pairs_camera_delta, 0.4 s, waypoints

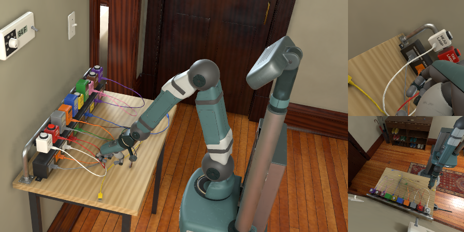R -253 189 1681, -8 69 71, -99 -16 5, 15, tips 17 26 106, 17 68 107, 6 44 75. Base. Camera 1216, 11 -83 -55

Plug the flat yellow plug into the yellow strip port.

position x=-12 y=+84 z=-33 rotation rx=+0.2 ry=-7.9 rz=-4.9 grip=+1 thumb thumb_x=+0 thumb_y=+0 thumb_z=+0 index index_x=-1 index_y=+0 index_z=+0 middle middle_x=+0 middle_y=+0 middle_z=+0 | base forward=+0 left=+0 turn_left=+0.0
